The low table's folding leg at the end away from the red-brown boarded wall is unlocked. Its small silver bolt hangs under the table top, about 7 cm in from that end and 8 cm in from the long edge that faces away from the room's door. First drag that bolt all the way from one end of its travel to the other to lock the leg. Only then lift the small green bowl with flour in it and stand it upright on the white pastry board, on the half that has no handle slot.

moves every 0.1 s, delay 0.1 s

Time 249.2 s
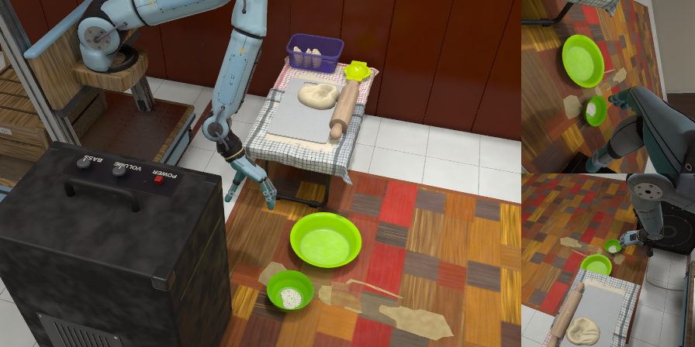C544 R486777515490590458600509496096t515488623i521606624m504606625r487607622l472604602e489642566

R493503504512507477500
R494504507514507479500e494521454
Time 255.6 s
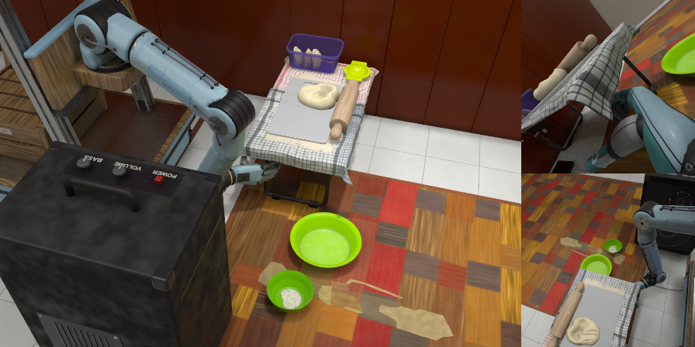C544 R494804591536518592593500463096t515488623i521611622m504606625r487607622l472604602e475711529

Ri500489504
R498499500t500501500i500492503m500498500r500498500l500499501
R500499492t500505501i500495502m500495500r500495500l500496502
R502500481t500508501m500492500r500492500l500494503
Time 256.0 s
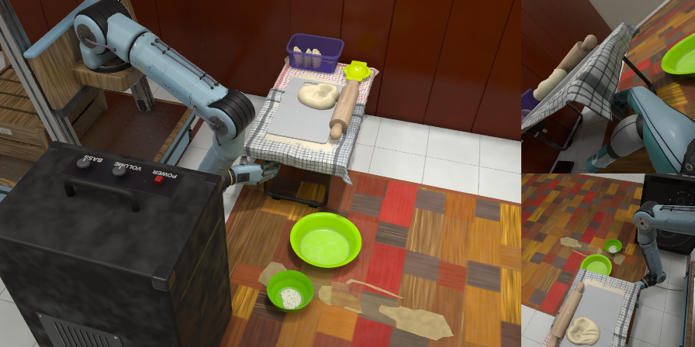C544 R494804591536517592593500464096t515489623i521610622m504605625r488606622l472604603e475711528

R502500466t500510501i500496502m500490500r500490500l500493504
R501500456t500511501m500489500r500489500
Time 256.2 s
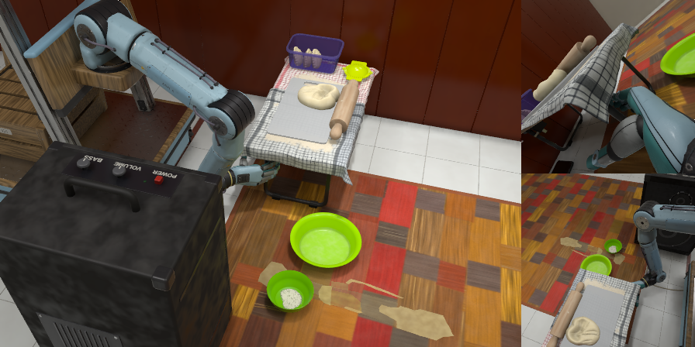C544 R494804588536517592593500464094t515494624i521606624m504600625r488600622l472600605e474710527

R499499453t500511500m500489500r500489500l500495502e491493483
R498499456t500511500m500489500r500489500l501494502
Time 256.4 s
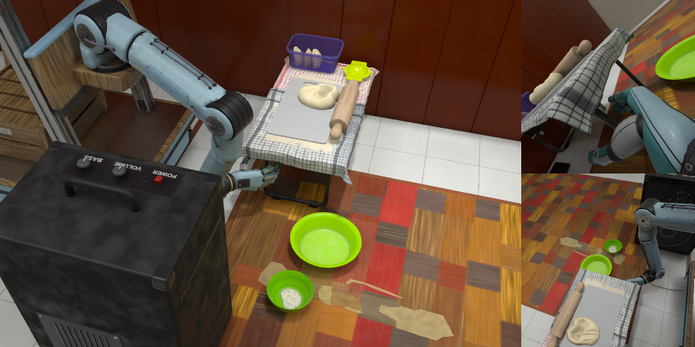C544 R495804581536517592593500464083t515501625i521604625m504593625r488593622l472596606e473709524

R498499463t500511500m500489500r500489500l501492502
R498499471t500511500m500489500r500489500l500491502
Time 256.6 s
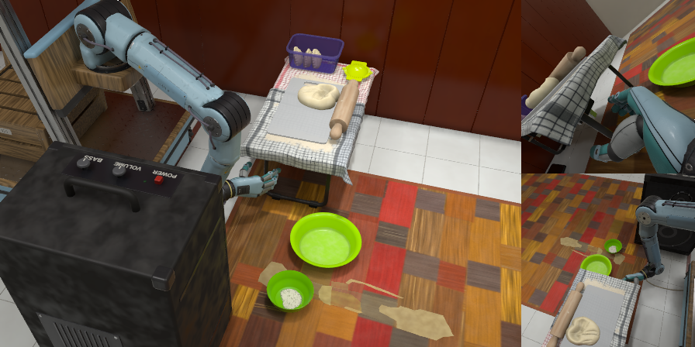C544 R494804576536517592593500464075t515506625i521604625m504588625r488588622l472593607e472708523

R499499482t500511500m500488500r500489500l500490501
R499499491t500509500m500488500r500489500l500489500
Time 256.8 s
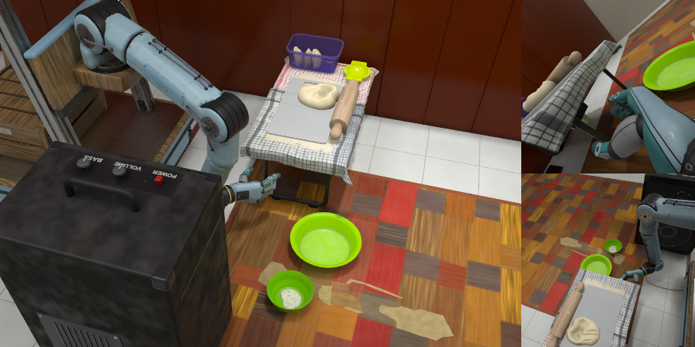C544 R494804570536517592593500464063t515514625i521604625m504579625r488579622l472586609e471707520

Rt500509500m500495500r500495500l500489500
Rt500503500m500495500r500495500l500495500
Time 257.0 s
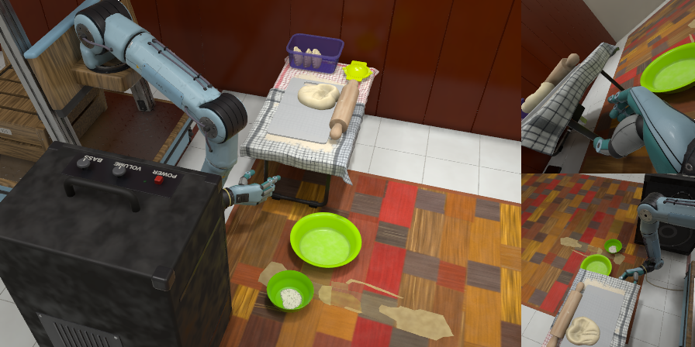C544 R494804568536517592593500464054t515520625i521604625m504572625r488573622l473579609e470707520

Rt500502500l500495500
Rt500499500i500499501m500499500r500508500l500508500
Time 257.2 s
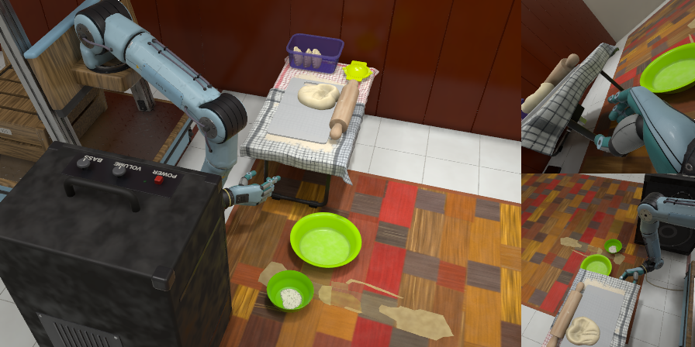C544 R494804568536517592593500464050t515522625i521604625m504570625r488571622l472575609e470707520

Rt501510498i500493502m500498499r500511500l500509500
Rt500500499i500498501m500499500r500498500l500497500
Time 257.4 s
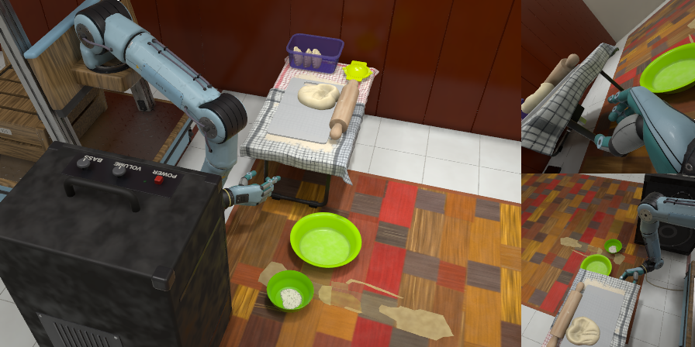C544 R494804568536517592593500464049t515522625i521603625m504569625r488574622l472578609e470707520

Rt500501500i500497500r500495500l500495500
Ri500496500r500495500l500492500
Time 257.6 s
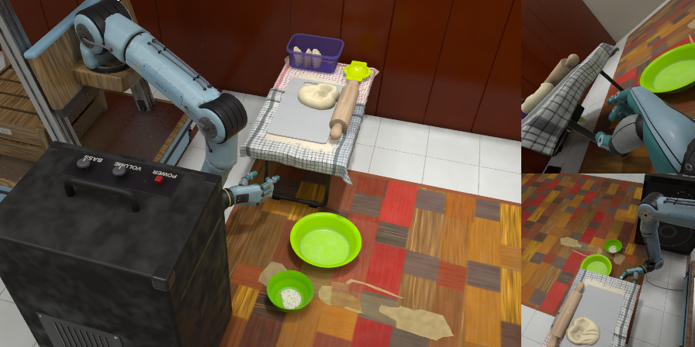C544 R494804568536517592593500464043t516526624i521601626m504568625r488575622l472578609e470707520

Ri500492499m500501500r500497500
Rr500497500l500496500
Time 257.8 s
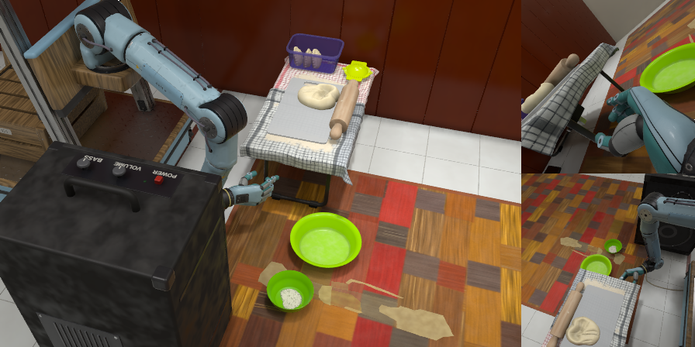C544 R494804568536517592593500464042t515524624i521594627m504568625r488572622l472574609e470707520

hold
Ri500497499
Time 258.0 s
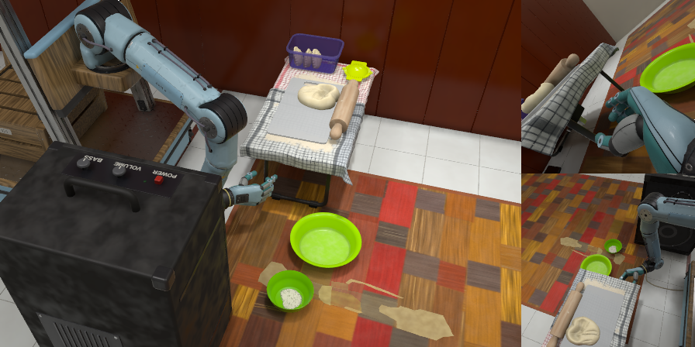C544 R494804568536517592593500464041t515524624i521591626m504569625r488570622l472572609e470707520

Ri500493500
Ri500490500
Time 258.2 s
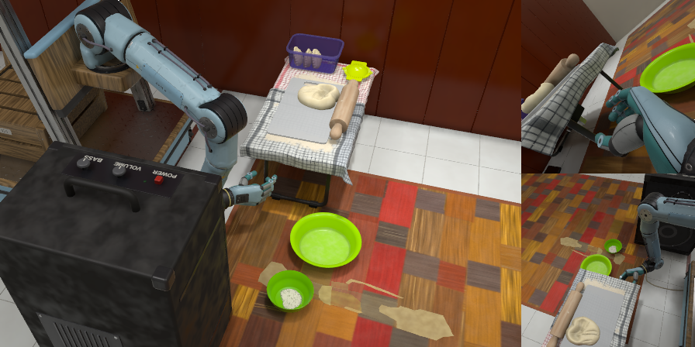C544 R494804568536517592593500464040t515524624i521590625m504569625r488569622l472571609e470707520

Ri500489500
Ri500489500
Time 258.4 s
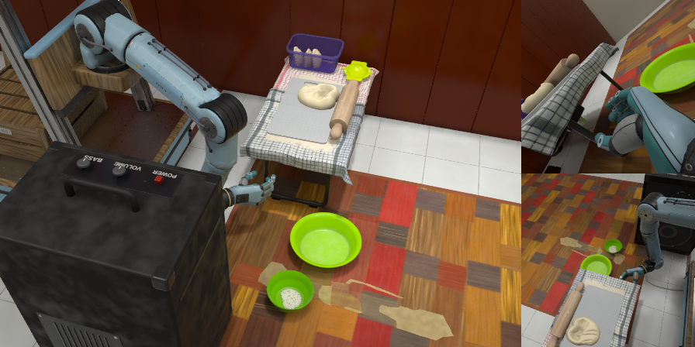C544 R494804568536517592593500464037t515524624i521584625m504569625r488569622l472571609e470707520

Ri500489500
Rt500504499i500498500m500499500
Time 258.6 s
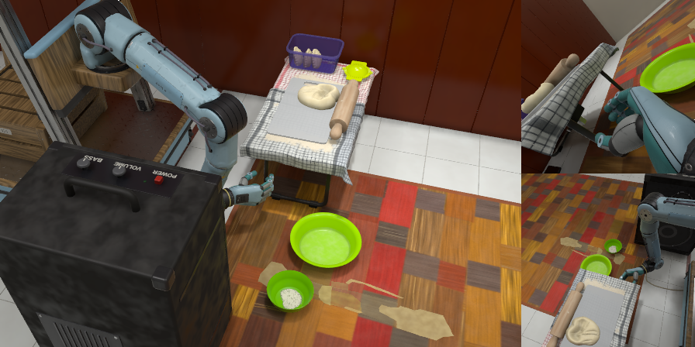C544 R494804568536517592593500464034t515525624i521577625m504569625r488569622l472571609e470707520

R500499499500501500500t501518496i500494499m500495499
R501499492501504501500t499500500i500498500m500499500
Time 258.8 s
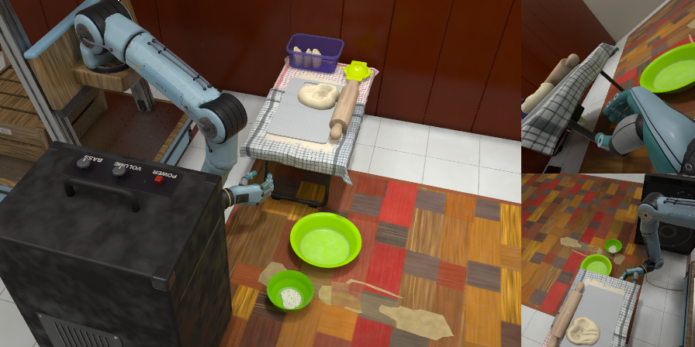C544 R494804568536517592593500464030t515526624i521574625m504569625r488569622l472571609e470707520

R503500484501508503500i500496500m500501500
R506500473501514505500t499490502i500498501
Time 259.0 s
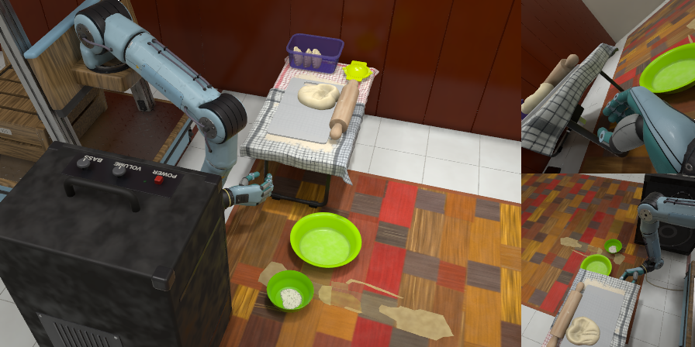C544 R494804567538517591592501462022t515532623i521571625m504567625r488569622l472571609e469707518

R508500464501519506500
R510501457501523507500
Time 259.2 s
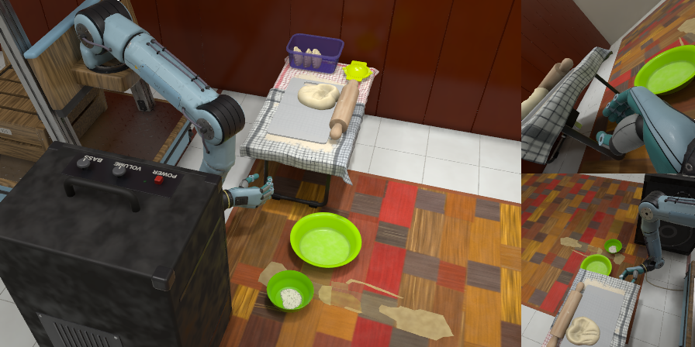C544 R495805563544518588589503455029t515526624i521570626m504569625r488569622l472571609e467706516

R511501454501524507500
R511501452501525508500
